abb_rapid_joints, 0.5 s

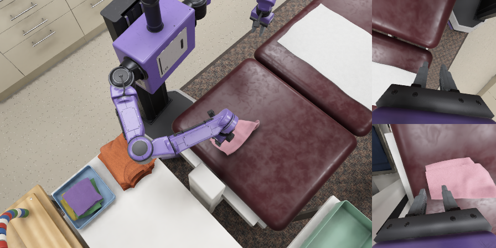R joints 81 41 95 103 -61 -110 104, 491 -133 846, 1 0 -100, 11 99 0, 39. L joints 91 105 102 132 55 123 -105, 329 407 942, 0 0 -100, -100 0 0, 30. Torso joints 672. Base. Camera 654 -547 2024, -26 30 -92, 80 60 -4
T_ROB_R: MoveAbsJ [81.0,41.1,95.2,103.2,-61.3,-110.3,103.9], vmax, fine, tool0;
T_ROB_R: g_MoveTo 39.1;
T_ROB_L: MoveAbsJ [90.5,105.0,101.7,132.0,55.3,123.0,-105.2], vmax, fine, tool0;
T_ROB_L: g_MoveTo 30.4;
Set_torso [672.0];
Set_base [0.0,0.0,0.0];

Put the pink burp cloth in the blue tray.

T_ROB_R: MoveAbsJ [81.7,42.5,94.4,104.1,-60.6,-109.8,106.9], vmax, fine, tool0;
T_ROB_L: MoveAbsJ [90.5,105.1,101.7,132.1,55.3,123.0,-105.1], vmax, fine, tool0;
